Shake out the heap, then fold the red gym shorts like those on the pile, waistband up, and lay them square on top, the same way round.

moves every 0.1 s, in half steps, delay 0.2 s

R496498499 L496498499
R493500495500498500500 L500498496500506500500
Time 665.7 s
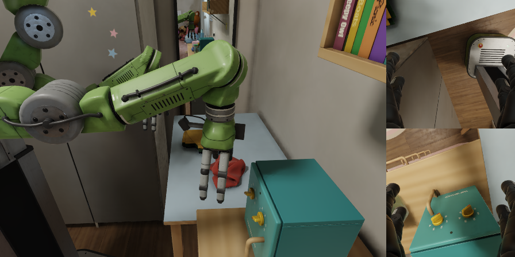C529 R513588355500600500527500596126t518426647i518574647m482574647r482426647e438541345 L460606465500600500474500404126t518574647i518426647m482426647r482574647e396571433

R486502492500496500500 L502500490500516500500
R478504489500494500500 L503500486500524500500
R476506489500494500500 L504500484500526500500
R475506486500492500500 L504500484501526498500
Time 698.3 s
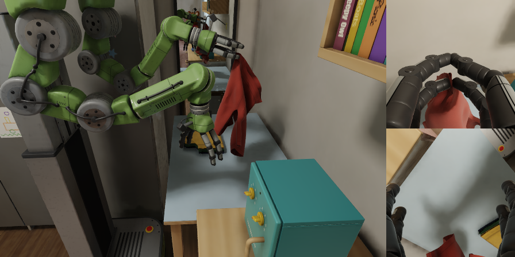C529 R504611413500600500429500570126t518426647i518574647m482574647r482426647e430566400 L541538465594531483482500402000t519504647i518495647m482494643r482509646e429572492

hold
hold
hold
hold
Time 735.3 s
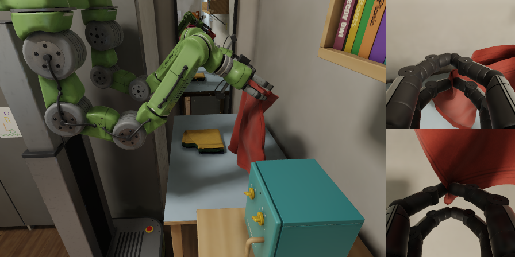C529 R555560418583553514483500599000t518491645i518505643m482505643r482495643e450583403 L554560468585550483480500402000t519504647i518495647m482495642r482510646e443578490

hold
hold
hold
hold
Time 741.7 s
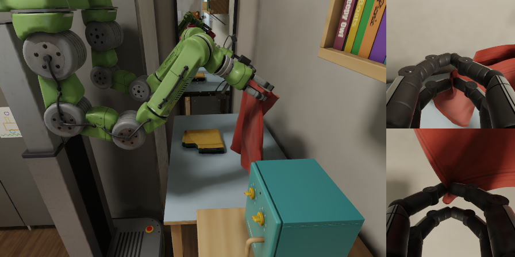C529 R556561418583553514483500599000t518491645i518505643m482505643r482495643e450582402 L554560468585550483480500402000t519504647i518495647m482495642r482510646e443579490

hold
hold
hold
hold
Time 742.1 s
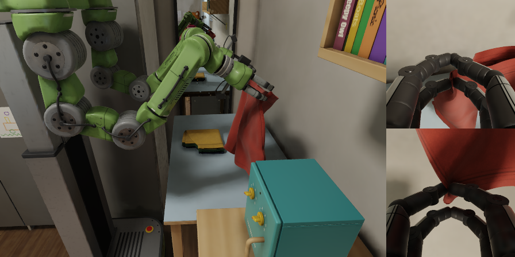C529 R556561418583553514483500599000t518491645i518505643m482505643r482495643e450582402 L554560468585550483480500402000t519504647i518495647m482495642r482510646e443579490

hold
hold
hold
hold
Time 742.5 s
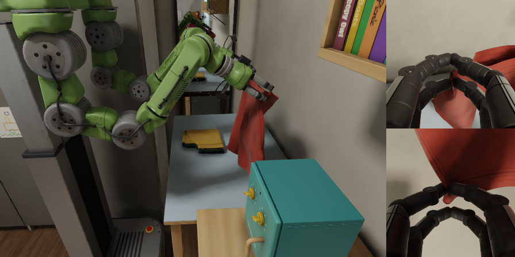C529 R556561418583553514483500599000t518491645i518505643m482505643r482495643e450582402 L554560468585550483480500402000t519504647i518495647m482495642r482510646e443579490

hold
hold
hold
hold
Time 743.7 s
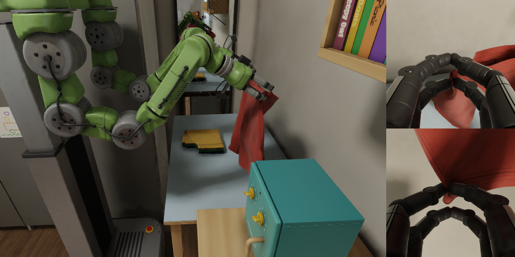C529 R556561418583553514483500599000t518491645i518505643m482505643r482495643e450582402 L554560468585550483480500402000t519504647i518495647m482495642r482510646e443579490

R551510492498502500500 L551512494500498500500
R549512492 L549514494
R545512493 L545514493500498500500
R539512493498500500500 L539514495502498500500
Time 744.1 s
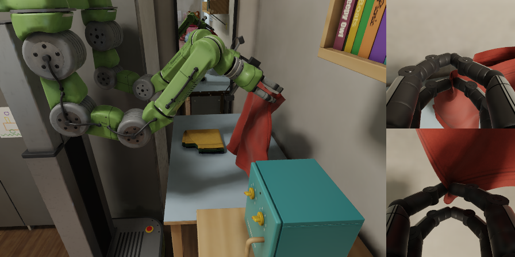C529 R565563416583554513484501599000t518491645i518505643m482505643r482495643e456581402 L564562467585550484481500402000t519504647i518495647m482495642r482510646e450577489

R535514494 L533516494
R531518496498502500500 L531520496
R529522497498502500500 L529522495500498500500
R525522497 L527524497502498500500
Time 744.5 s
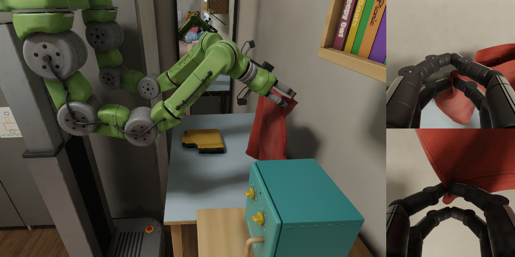C529 R574566415583554512484502599000t518491645i518505643m482505643r482495643e460579402 L572566466585551485482501402000t519504647i518495647m482495642r482510646e455576488

R521524496498500500500 L521526496
R514524498498502502500 L512526497
R508528499498502502500 L506526497502498500500
R502528500 L500530498
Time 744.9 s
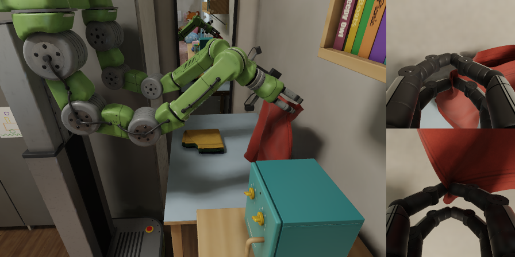C529 R579572414583555511485503599000t518491645i518505643m482505643r482495643e462580402 L577572465585552487483502401000t519504647i518495647m482495642r482510646e457576487

R496534500498500502500 L498534500504498502500
R494538501496500503500 L494540499
R492544501495498505500 L492544499503500504500
R490548503495498507500 L488546501503500508500
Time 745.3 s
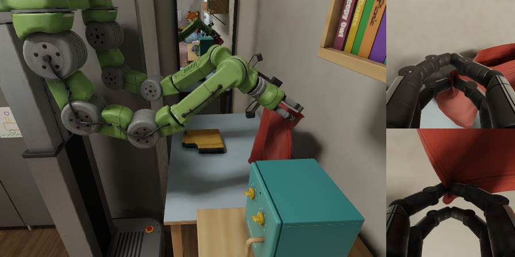C529 R579579414582557509485505599000t518491645i518505643m482505643r482495643e461582402 L577579465584553489484504401000t519504647i518495647m482495642r482510646e456578487

R488546501495498507500 L488544501503498508500
R484542502493496507500 L486544500503498508500
R480540502491494509500 L480542500503500510500
R473538503489494509500 L474536499503500510500
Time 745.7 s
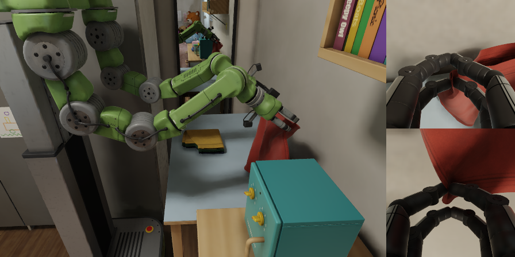C529 R577589414579561509483508598000t518491645i518505643m482505643r482495643e458585402 L575589465581558491485505401000t519504647i518495647m482495643r482510646e454580487

R466536502487492510500 L466534498505500511500
R460534501483488510500 L460536499505500511500
R455534503480486512500e488508501 L454536498505500513500e476502501
R451536502480484512500e472508501 L452536498504500515500e486498500
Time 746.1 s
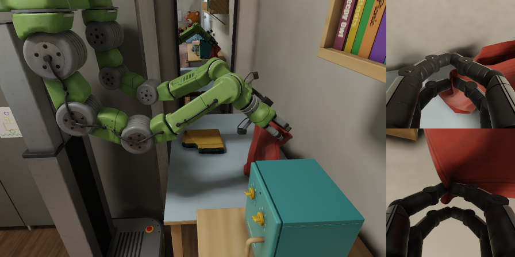C529 R571597415574567508476515596000t518491645i518505643m482505643r482495643e454587402 L569597465576564492484507401000t519504647i518495647m482495643r482510646e450583487

R447536504480482512500e482504500 L450534498504502515500e475504503
R445538503478480511500 L448534498505502513500
R445536503478478511500 L446536497505500513500
R445536503480478514500 L448534498504500515500
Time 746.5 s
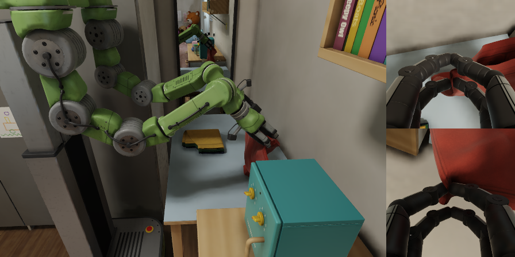C529 R560605415567574506463526589000t518491645i518505643m482505643r482495643e448589402 L559605464570571494483508402000t519504647i518495647m482495643r482510646e444584488

R447538504480478514500 L450536498504502515500
R449538504480478512500 L452536498504502515500
R449538502478476511500 L450538498504500515500
R447538504478474513500 L448538498504500515500
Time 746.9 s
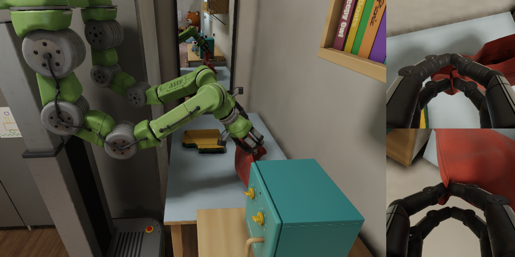C529 R550613416560580505447534577000t518491645i518505643m482505643r482495643e441591402 L549612464563578495481509402000t519504647i518495647m482494643r482510646e439586488

R443540503478472513500 L448538498504500515500
R443540503480472514500 L448536498504500515500
R441540501480470514500 L448536498504500515500
R443538501480468514500 L446538497504502517500
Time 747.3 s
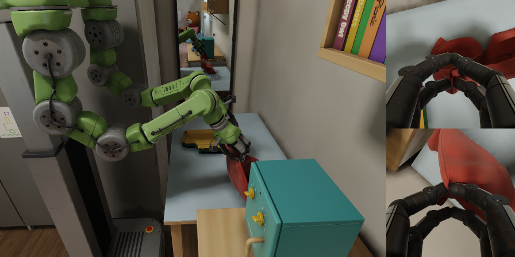C529 R538622416551586504430539560000t518491645i518505643m482505643r482495643e434593401 L538621463555584498481510402000t519504647i518495647m482494643r482510646e433587489

R443538501480468514500 L448538500504502517500
R443538503480468514500 L450536500502500514500
R443538501482466514500 L450536498502500514500
R445536501484466514500 L450534498502502514500
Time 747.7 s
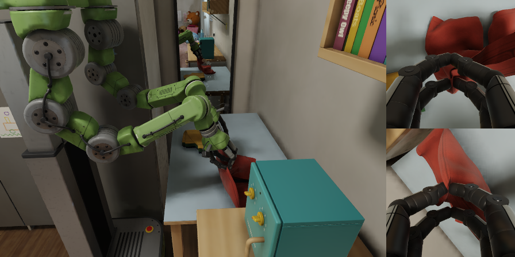C529 R527630417543590502416539537000t518491645i518505643m482505643r482495643e427594401 L528629463545589499479510403000t519504647i518495647m482494643r482510646e428588490

R448534500486468512500 L452532498504502515500
R448532500488468513500 L454532498503502512500
R450532500488468513500 L456532499503500512500
R452532500488468513500 L456532499502500514500
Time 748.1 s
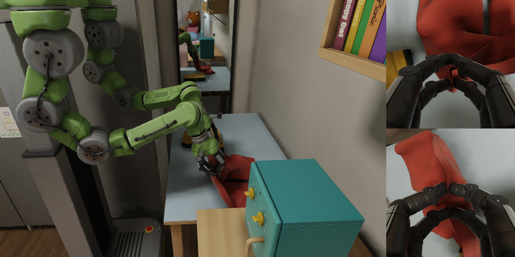C529 R516637416534594501406533512000t519491645i518505643m482505643r482495643e421594399 L518636462537593501477510403000t519504647i518495647m482494643r482510646e424589491

R452534498489468511500 L458530499502502514500
R452532498491468511500 L458530499503502512500
R452530498493468511500 L458530499501500512500
R454528498493468511500 L460528499501500512500
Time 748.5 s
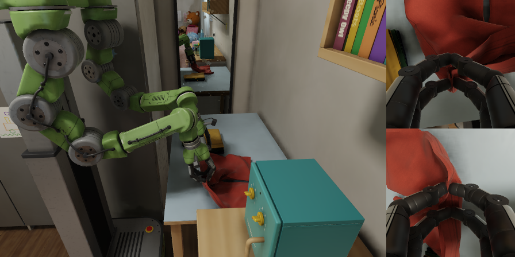C529 R506644416526597501404526488000t519491645i518505643m482505643r482495643e415594398 L509642462528596502475509404000t519504647i518495647m482494643r482510646e421590492

R456528497493470511500 L462526499501502512500
R458528497493470509500 L462526499503502512500m500537472
R460526497495470509500 L464526500503502512500
R462522497495472509500 L466524500501502510500
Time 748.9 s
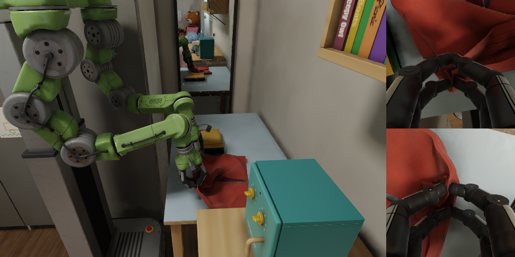C529 R497650416518598501408517466000t519491645i518505643m482505643r482495643e411594397 L501648462520598503474508404000t519504647i518495647m482494643r482510646e419591493

R464522498495474509500 L468522500501502508500
R468520498497476508500 L470518498501500508500
R470518498497478508500 L474516499501500508500
R472516497497480508500 L476514499501502508500
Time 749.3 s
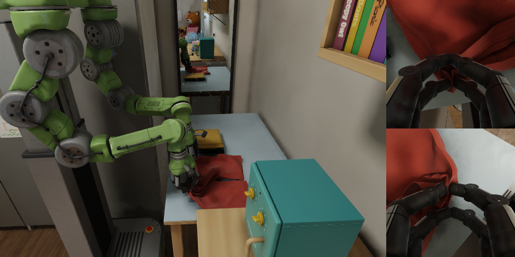C529 R490655415512599501415511448000t519491645i518505643m482505643r482495643e407594396 L495653462514599504473507404000t519504647i518495647m482494643r482510646e417591494

R474516497497480506500 L478514499501502506500
R476514497499480506500 L478512499501502506500
R478514497499482506500 L480512500
R480512498499484506500 L480510500502502504500
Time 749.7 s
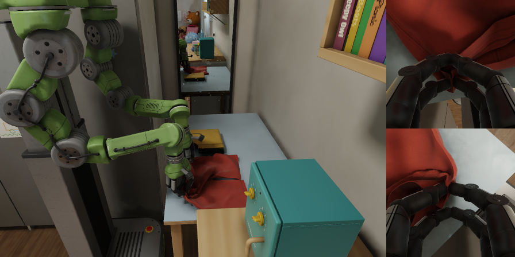C529 R484659415507600501423506436000t519491645i518505643m482505643r482495643e405593396 L490656461509599504472507404000t519504647i518495647m482494643r482510646e416591494

R480512498497484506500 L482510500502502504500
R482510498500484504500 L484508500499502506500
R484510500500486504500 L484508500500502504500
R484508498500488504500 L486506500502502504500
